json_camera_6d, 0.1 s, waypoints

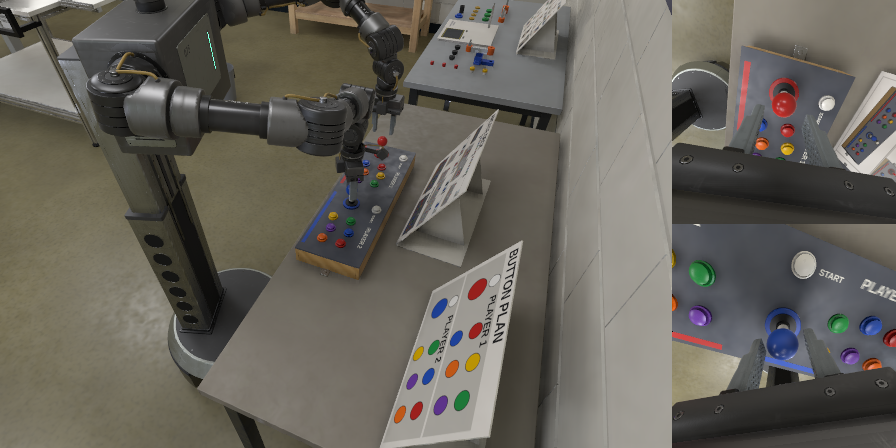R 45 -102 1228, 1 71 70, 15 70 -70, 46. L 157 -315 1380, 1 71 70, 93 25 -27, 46. Base. Camera 907, -1 -71 -70
{"right": {"position": [0.045, -0.102, 1.228], "rotation": [0.989, -0.107, 0.098, 0.145, 0.697, -0.703], "gripper": 0.046}, "left": {"position": [0.157, -0.315, 1.380], "rotation": [0.373, -0.655, 0.658, 0.928, 0.254, -0.273], "gripper": 0.046}, "base": [0.000, 0.000, 0.000]}

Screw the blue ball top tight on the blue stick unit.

{"right": {"position": [0.047, -0.102, 1.228], "rotation": [0.784, -0.441, 0.437, 0.621, 0.549, -0.560], "gripper": 0.046}, "left": {"position": [0.157, -0.315, 1.381], "rotation": [0.367, -0.657, 0.659, 0.930, 0.250, -0.268], "gripper": 0.046}, "base": [0.000, 0.000, 0.000]}
